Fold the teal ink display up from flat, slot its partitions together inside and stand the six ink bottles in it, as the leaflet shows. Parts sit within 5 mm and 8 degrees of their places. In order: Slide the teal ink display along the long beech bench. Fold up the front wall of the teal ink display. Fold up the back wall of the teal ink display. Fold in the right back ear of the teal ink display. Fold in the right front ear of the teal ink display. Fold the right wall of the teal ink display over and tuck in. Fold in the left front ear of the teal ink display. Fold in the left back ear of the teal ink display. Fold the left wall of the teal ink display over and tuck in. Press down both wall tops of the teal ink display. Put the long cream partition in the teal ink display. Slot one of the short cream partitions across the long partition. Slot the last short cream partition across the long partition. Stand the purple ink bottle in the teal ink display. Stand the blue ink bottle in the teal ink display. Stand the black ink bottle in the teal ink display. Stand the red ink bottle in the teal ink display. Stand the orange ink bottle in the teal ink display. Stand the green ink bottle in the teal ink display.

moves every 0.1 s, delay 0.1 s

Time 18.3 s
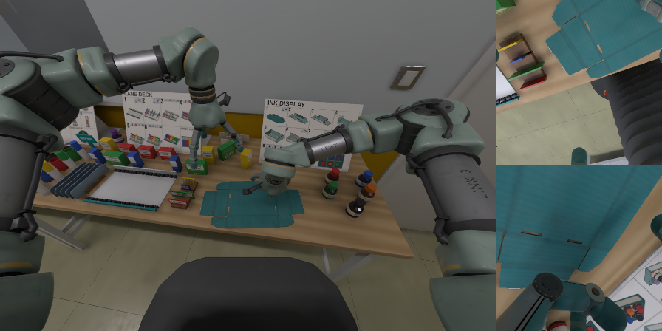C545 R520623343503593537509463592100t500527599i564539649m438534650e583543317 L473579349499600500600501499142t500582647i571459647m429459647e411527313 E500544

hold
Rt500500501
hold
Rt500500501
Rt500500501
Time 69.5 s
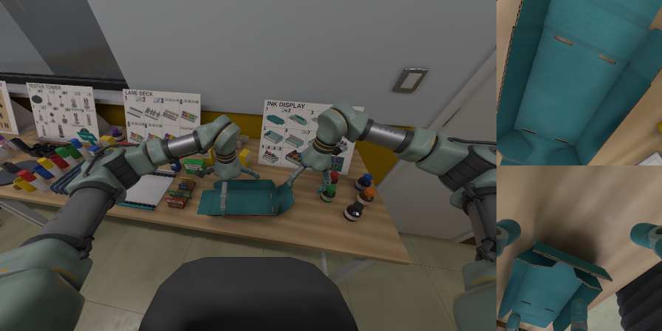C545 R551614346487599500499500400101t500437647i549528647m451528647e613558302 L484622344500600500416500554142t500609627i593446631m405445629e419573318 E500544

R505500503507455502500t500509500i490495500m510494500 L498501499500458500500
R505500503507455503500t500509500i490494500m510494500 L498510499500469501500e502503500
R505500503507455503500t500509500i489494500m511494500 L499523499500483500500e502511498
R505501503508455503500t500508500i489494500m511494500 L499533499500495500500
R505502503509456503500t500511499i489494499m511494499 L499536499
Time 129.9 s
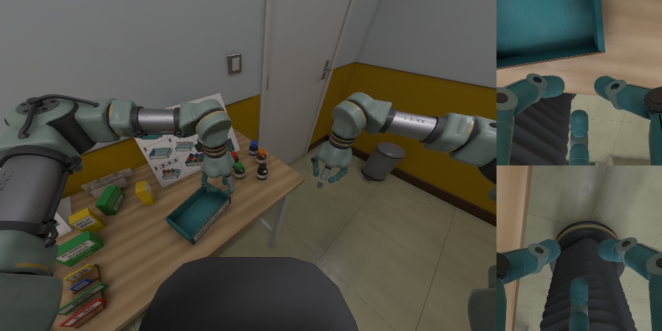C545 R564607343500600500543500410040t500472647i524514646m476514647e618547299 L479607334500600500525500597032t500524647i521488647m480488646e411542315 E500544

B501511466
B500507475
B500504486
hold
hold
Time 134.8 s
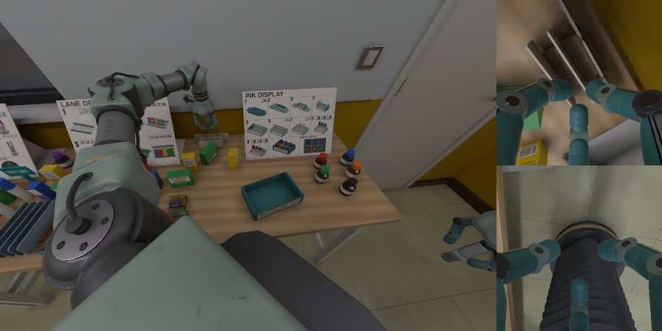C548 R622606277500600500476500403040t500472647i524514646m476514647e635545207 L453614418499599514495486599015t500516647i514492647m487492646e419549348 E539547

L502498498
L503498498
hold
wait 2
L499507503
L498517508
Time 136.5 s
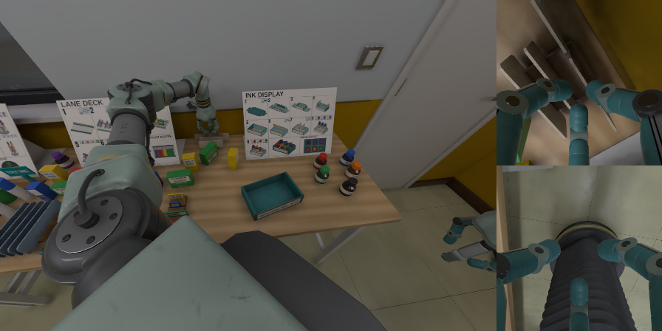C548 R622606277500600500476500403040t500472647i524514646m476514647e635545207 L453624424499599514495486599015t500516647i513492647m487492646e425553351 E539547

hold
Lm501501500
hold
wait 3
L499503500504499500500
L499508500507499500500
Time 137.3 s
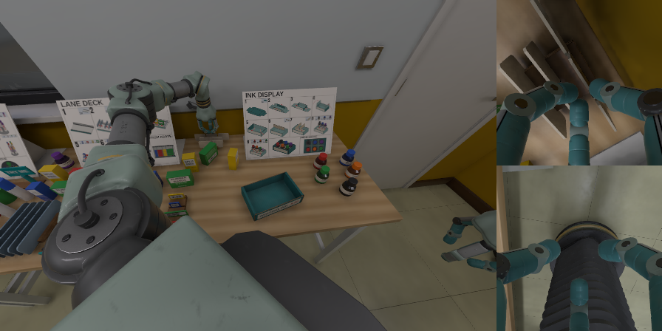C548 R622606277500600500476500403040t500472647i524514646m476514647e635545207 L453624424499599514495486599010t500519647i509495647m492495646e425553351 E539547

L499511500507500500500
L500510499
L501510499501500500500
L500510498
L500507498
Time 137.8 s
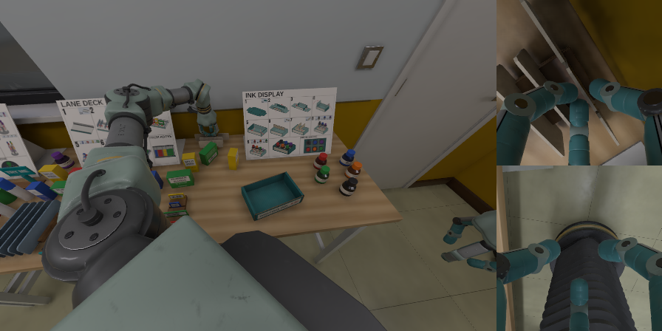C548 R622606277500600500476500403040t500472647i524514646m476514647e635545207 L453630424499598521494479598010t500519647i509495647m492495646e423556350 E539547

L500502498
hold
hold
hold
L500499500498500500500
L500500500497500500500
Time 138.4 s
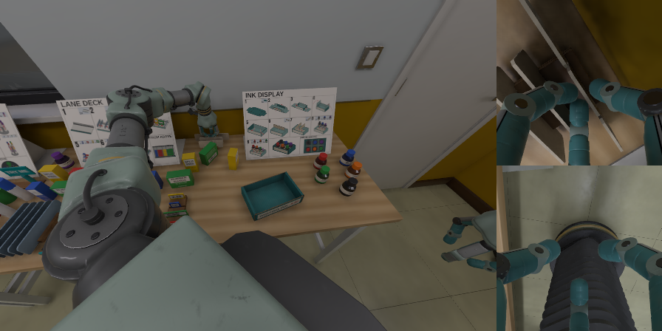C548 R622606277500600500476500403040t500472647i524514646m476514647e635545207 L453631424499598521494479598010t500519647i509495647m492495646e423557350 E539547

L501500500497500500500
hold
hold
hold
hold
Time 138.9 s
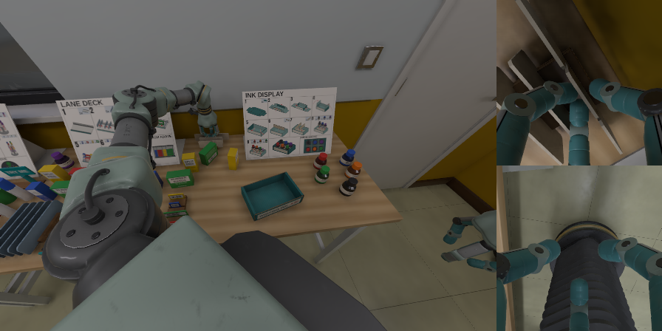C548 R622606277500600500476500403040t500472647i524514646m476514647e635545207 L453632425499599517494483598010t500519647i509495647m492495646e426557351 E539547

Lt500495500i496502500m503502500
Lm504502500
Lt500494500i495503500m504502500
Lt500494500m504502500
Lt500498500i498501499m502501499
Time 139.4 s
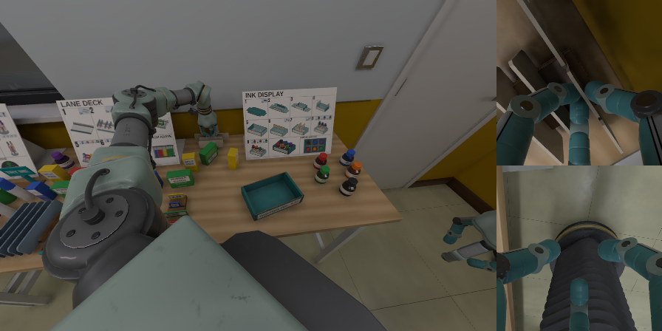C548 R622606277500600500476500403040t500472647i524514646m476514647e635545207 L453632425499598517494483598004t500514647i507496648m493496647e426557351 E539547

Lt500495497i492505495m508504495
Lt500491494i486508490m514508490
Lt500487493i482510487m518510488
Lm517509488
L500494498
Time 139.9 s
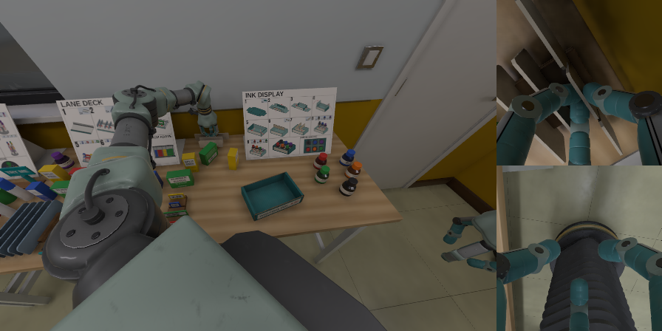C548 R622606277500600500476500403040t500472647i524514646m476514647e635545207 L453632425499598517494483598000t500512646i506498647m495498646e426557351 E539547

L500491497i482509488
L500489497
L500488497
L500484497
L500481497
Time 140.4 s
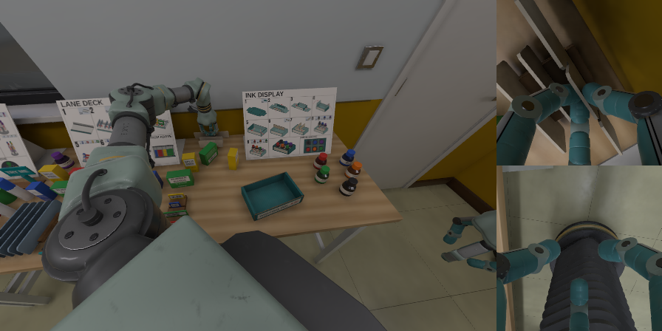C548 R622606277500600500476500403040t500472647i524514646m476514647e635545207 L453628424499598517494483598000t500512646i506498647m495498646e425556351 E539547

L500485497
L500492497
hold
hold
hold
L500477498
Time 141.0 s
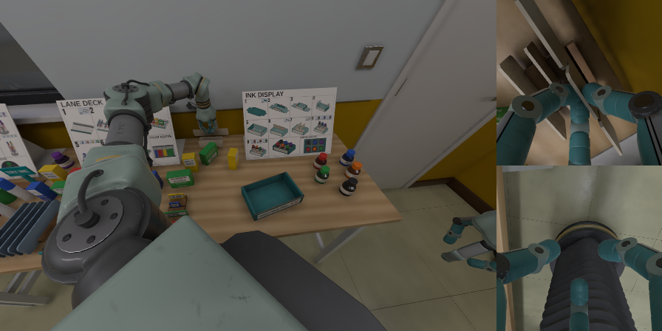C548 R622606277500600500476500403040t500472647i524514646m476514647e635545207 L453624424499598517494483598000t500512646i506498647m495498646e423554350 E539547

L502457496
L509443488500499500500
L518448476499498500500
L530464461498496500500
L541482448498495500500
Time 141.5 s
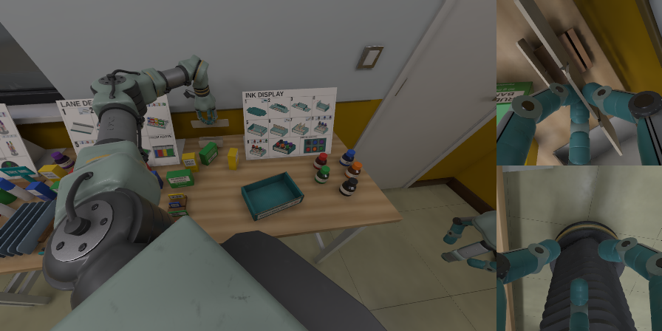C548 R622606277500600500476500403040t500472647i524514646m476514647e635545207 L456608420499599517493483598000t500512646i505498647m495498646e421547349 E539547

L547494440497494499500
L549498438497493499500
L550499438497493499500e509494504
L550499437497494499500e517493508
L550499437497494499500
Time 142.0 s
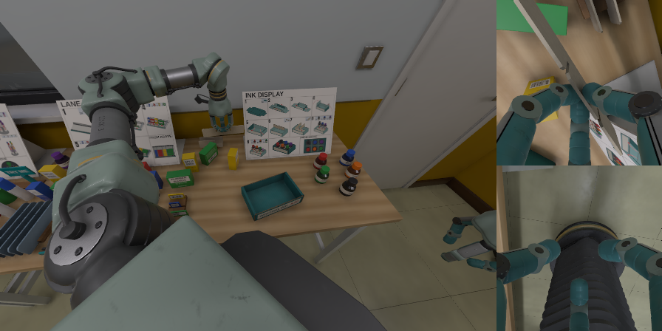C548 R622606277500600500476500403040t500472647i524514646m476514647e635545207 L476603394498599514483486598000t500512646i505498647m495498646e418545347 E539547

L550499437496493499500
L550500437496493499500
L549500437496493499500
L549499438497494499500
L549499438497494499500
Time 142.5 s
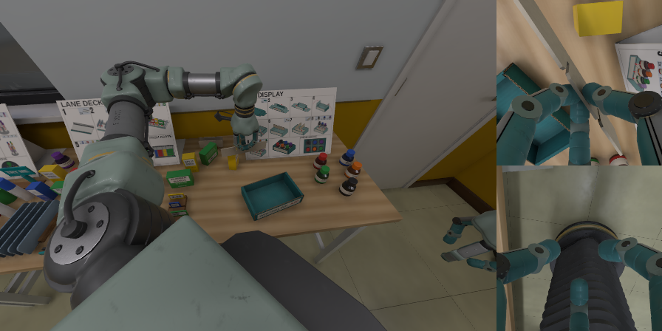C548 R622606277500600500476500403040t500472647i524514646m476514647e635545207 L499603366498600510473490596000t500512646i505498647m495498646e430543353 E539547

L548501439497494500500
L545505442497494500500
L534517455498495500500
L522529470498496499500
L510537485
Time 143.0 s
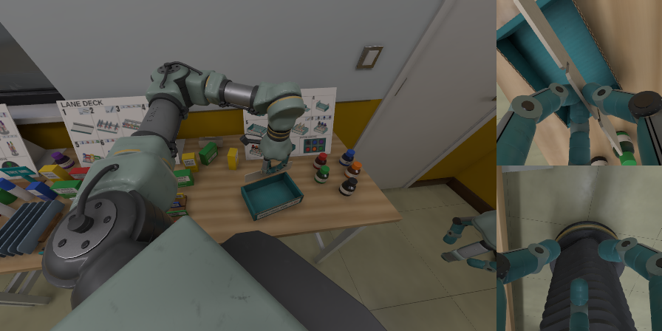C548 R622606277500600500476500403040t500472647i524514646m476514647e634545207 L520606339497600506464493593000t500512646i505498647m495498646e455545358 E539547

L503536494
L499524499e504513500
hold
hold
hold
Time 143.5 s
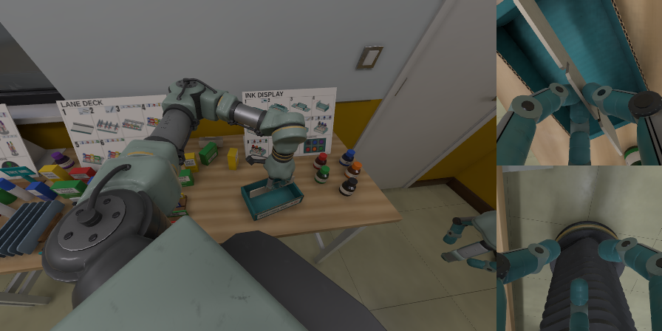C548 R622606277500600500476500403040t500472647i524514646m476514647e635545207 L523620335498600505462495592000t500512646i505498647m495498646e460554358 E539547

L499499499
hold
L498499500
L498499500
hold
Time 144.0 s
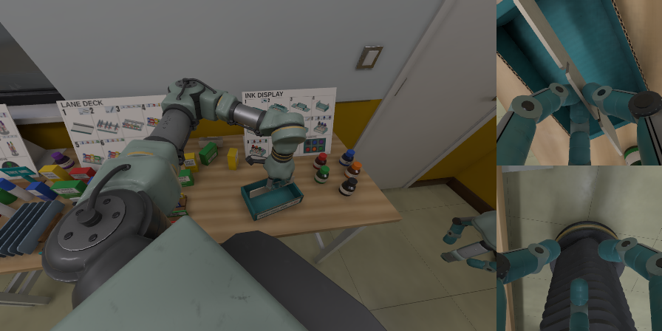C548 R622606277500600500476500403040t500472647i524514646m476514647e634545207 L523620336498600505462495592000t500512646i505498647m495498646e459554358 E539547

hold
L499501499499500500500
L498503498
L498504498499500499500
L499504499
L499504500
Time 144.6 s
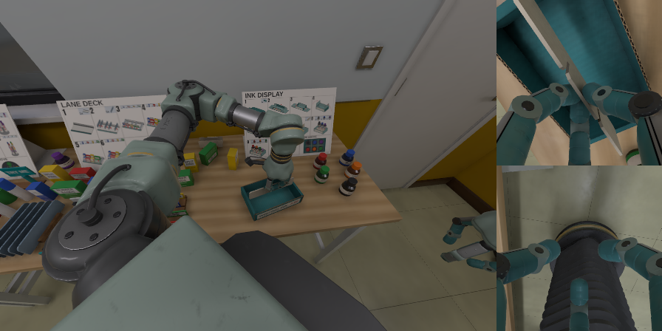C548 R622606277500600500476500403040t500472647i524514646m476514647e634545207 L522621335498600503462496592000t500512646i505498647m495498646e458555358 E539547

L499506500
L499511499
L499517499
L499520499
L500520499
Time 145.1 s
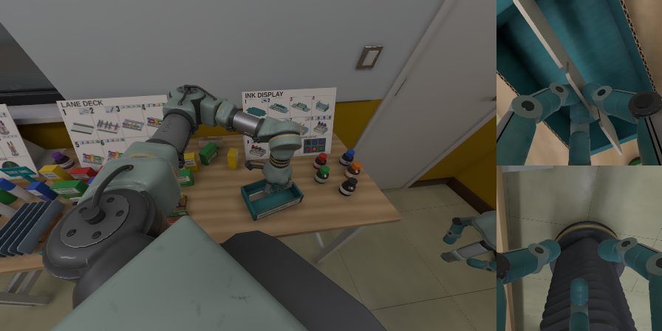C548 R622606277500600500476500403040t500472647i524514646m476514647e634545207 L522627335499600503462496592000t500512646i505498647m495498646e458558358 E539547

L499515499
L499510499
L499505499
L499503499
hold
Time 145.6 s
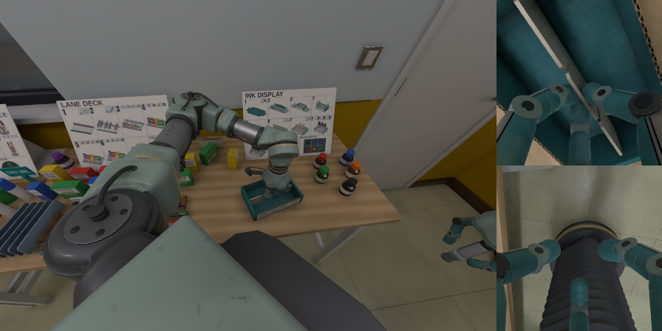C548 R622606277500600500476500403040t500472647i524514646m476514647e634545207 L522633335499600503462496592000t500512646i505498647m495498646e458562358 E539547

hold
Lt500491496i486507492m513507492
L499499499t500497499i495503498m505502498
Lt500501500i501500500m499500500
L499499499t500502500i502499500m498499500
Lt500503499i503498499m497499499
L500497500t500504499i503498499m497498499
L500490499t500505500i506496500m494496500
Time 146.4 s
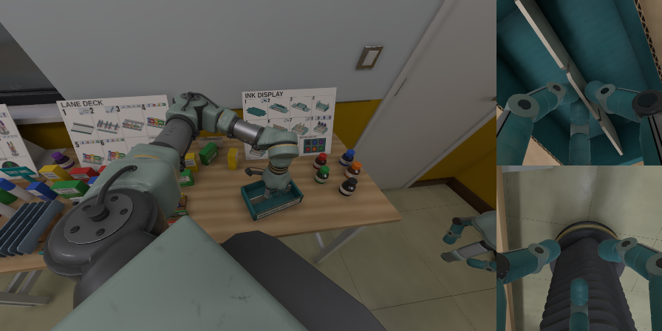C548 R622606277500600500476500403040t500472647i524514646m476514647e634545207 L522633335499600503462496592006t500515646i508496647m492496646e458562358 E539547

L500481499t500502501
L499466499t500499501i504497500
L497454502
L487449512500502500500t500498500
L475455525500503501500
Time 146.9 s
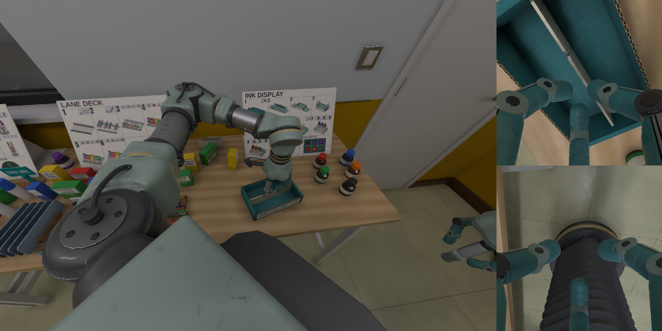C548 R622606277500600500476500403040t500472647i524514646m476514647e634545207 L522620336499600504462496592016t500517647i514492647m487492647e458556358 E539547

L461471539500505501500
L453486548500506500500
L447496553501506500500
L447499554501506500500
L447499554501506500500
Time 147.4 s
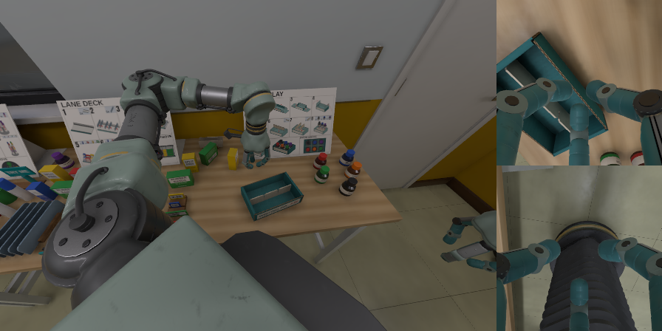C548 R622606277500600500476500403040t500472647i524514646m476514647e635545207 L503610356499600504470496595016t500516647i514492647m486492647e436548355 E539547

L448499553501507501500e462497484
L448498553502507501500
L448498553502507501500
L448498554501507500500
L448499554501507500500
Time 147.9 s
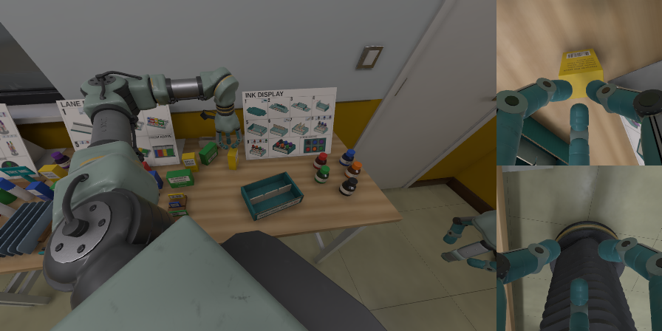C548 R622606277500600500476500403040t500472647i524514646m476514647e635545207 L479610382499600505480495598016t500516647i514492647m486492647e417548347 E539547

L447499554502506501500
L448499553502506501500
L449499552502507501500
L452501550501507501500
L461512539501505501500
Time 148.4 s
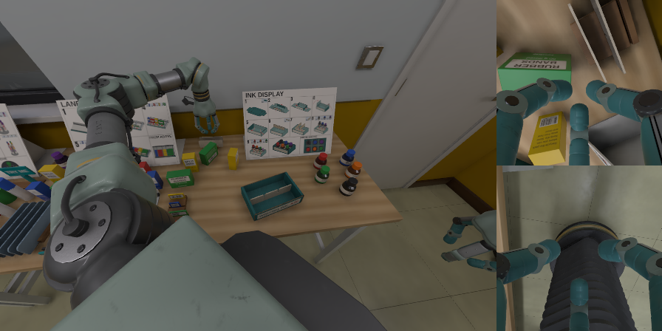C548 R622606277500600500476500403040t500472647i524514646m476514647e635545207 L455610408500600506491494599016t500516647i514492647m486492647e414549345 E539547

L474525526501503501500
L487534513
L496534505
L500522500
hold
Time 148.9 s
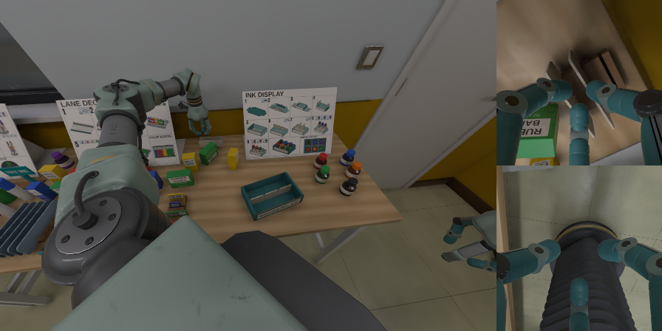C548 R622606277500600500476500403040t500472647i524514646m476514647e635545207 L445623417499600506494494600016t500516647i514492647m486492647e420553348 E539547

hold
hold
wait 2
L501498498
L502497497
hold
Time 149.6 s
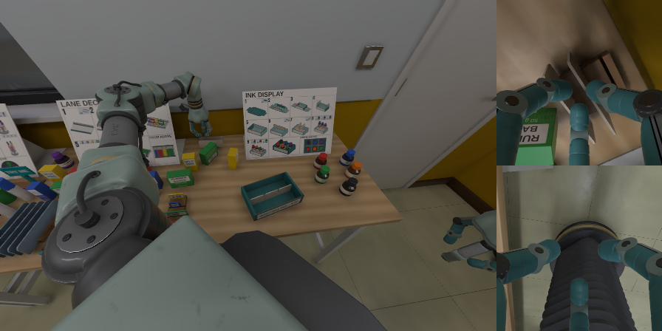C548 R622606277500600500476500403040t500472647i524514646m476514647e635545207 L446624418499600507494493600016t500516647i514492647m486492647e420554348 E539547

hold
hold
L500504500
L500509502
L500511501
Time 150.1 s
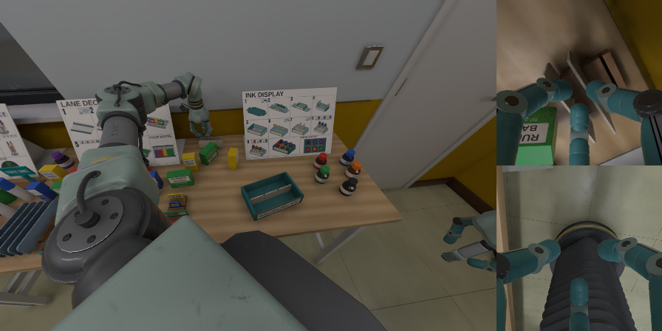C548 R622606277500600500476500403040t500472647i524514646m476514647e635545207 L446625418499600507494493600016t500516647i514492647m486492647e420554349 E539547

L500509500
L500509498501500500500
L500509498
L500506498
hold
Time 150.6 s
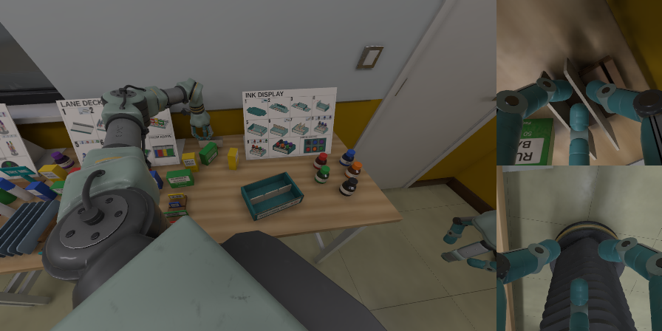C548 R622606277500600500476500403040t500472647i524514646m476514647e635545207 L446630418499600507494493600016t500516647i514492647m486492647e421556349 E539547

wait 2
Lt500495500i496502500m505502500
hold
Lt500495500i496503500m505503500
Lt500495500i495503500m505503500
Lt500499500m505503500
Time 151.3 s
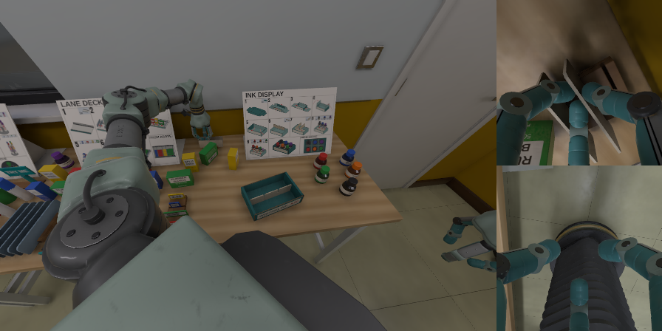C548 R622606277500600500476500403040t500472647i524514646m476514647e635545207 L446631418499600507494493600008t500512647i511494647m490494647e421557349 E539547

Li495503499m500501499
Lt500497499i498502499m502502499
Lt500491496i493504496m508505495
Lt500487493i488508492m514509491
Lt500485492i485510489m517511488
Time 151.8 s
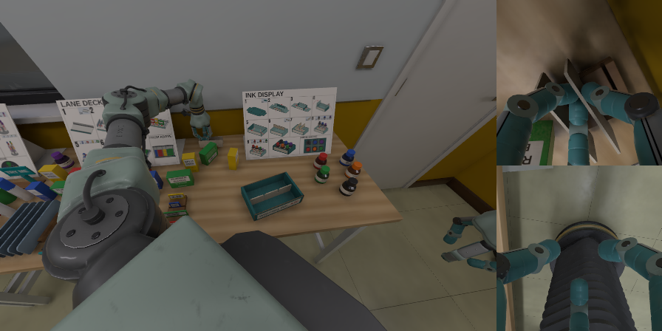C548 R622606277500600500476500403040t500472647i524514646m476514647e635545207 L446631418499600507494493600003t500510647i507495647m493495647e421557349 E539547

L501495498
L501488498i486510490
Re500502502 L500475498m515511490e501488501
L500459498
L502446497500501500500
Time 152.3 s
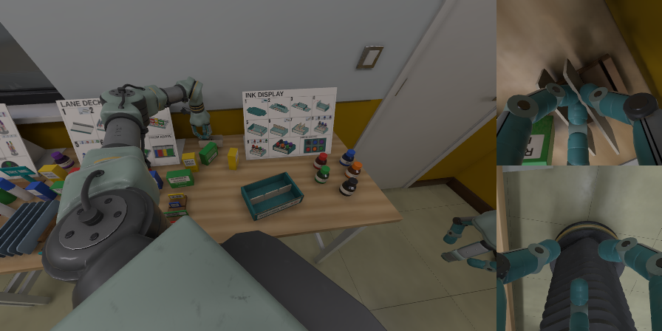C548 R622606277500600500476500403040t500472647i524514646m476514647e635546207 L446628418499600507494493600000t500509647i506495646m495495646e420555349 E539547

L506441493500503500500
L518449482499508500500
L534464467499515501500
L548480455499521501500i486510490m514512489
L555491449499525501500
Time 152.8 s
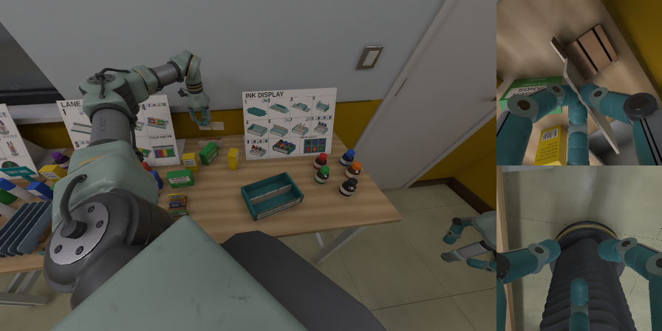C548 R622606277500600500476500403040t500472647i524514646m476514647e635546207 L452605413500600507504493600000t500509647i506496646m495495646e417546347 E539547

L557497447498526501500
L559499447498526500500
L559499447498526500500e518493509
L558499447498525500500
L558499446499526500500
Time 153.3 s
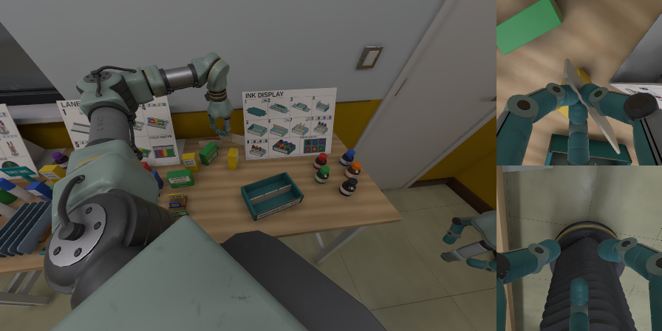C548 R622606277500600500476500403040t500472647i524514646m476514647e635546207 L478604389501600506543495590000t500509647i506496646m495496646e418545347 E539547

L558499446499526500500
L558499446499526500500i487511490m513512490
L558498447498525500500
L557500448498525499500
L556501449499525499500e555495512
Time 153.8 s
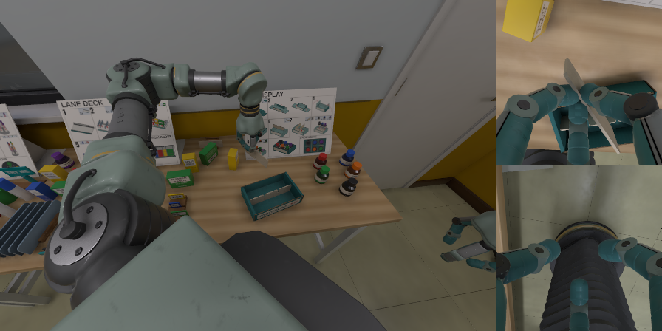C548 R622606277500600500476500403040t500472647i524514646m476514647e635546207 L505604364502600504576496565000t500509647i506496646m495496646e434542354 E539547

L547509455499522499500e551500509
L534521467499516499500e541508506
L519533481499509499500
L508538492
L501530497
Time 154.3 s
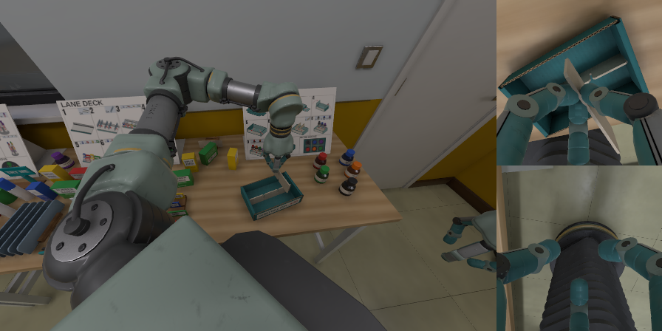C548 R621606277500600500476500403040t500472647i524514646m476514647e634546208 L524610347503600502592497539000t500510647i506496646m495496646e453543358 E539547

L499516499
hold
L499499500
Lt500485492i488511491m512513490
hold
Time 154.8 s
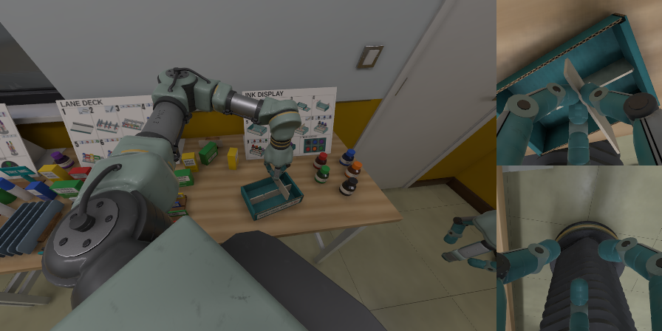C548 R622606277500600500476500403040t500472647i524514646m476514647e635546207 L525618346503600501592497538000t500510647i506496646m495496646e455547358 E539547

hold
hold
L498499500
hold
hold
hold
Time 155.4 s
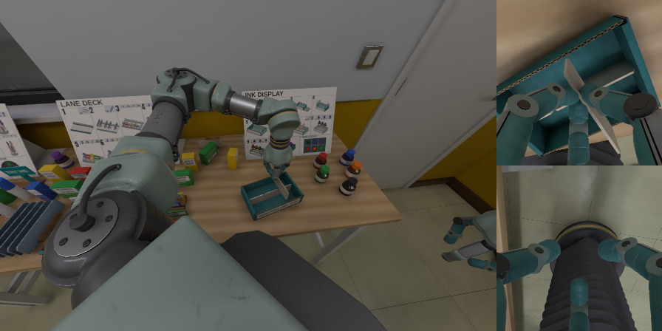C548 R622606277500600500476500403040t500472647i524514646m476514647e635546207 L525618346503600501592496538000t500510647i506496646m495496646e454548358 E539547

L499501499500500499500
L499504499500500498500
L499509499500500498500
L499512499
L499515499
L499515499
